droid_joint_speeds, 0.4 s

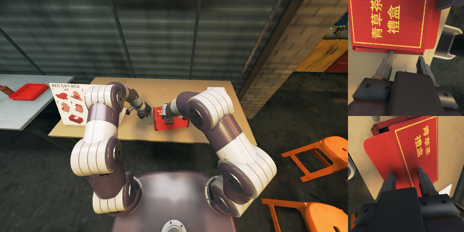R joints -35 13 37 92 -51 20 -11, 476 28 121, 49 1 -87, 87 2 49, 54. L joints 6 25 35 76 27 50 -112, 492 154 92, -1 -35 -94, -100 -3 2, 56. Torso joints 655. Base. Head 0 51. Camera 17 0 724, 62 0 -78, 0 -100 0

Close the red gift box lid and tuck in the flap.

[-0.09, -0.11, 0.23, 0.07, -0.47, -0.06, 0.57, 0.43, 0.00, -0.01, 0.00, 0.00, 0.00, 0.01, 0.00, 0.40, -0.003, 0.000, 0.000, 0.000, 0.00, 0.00]
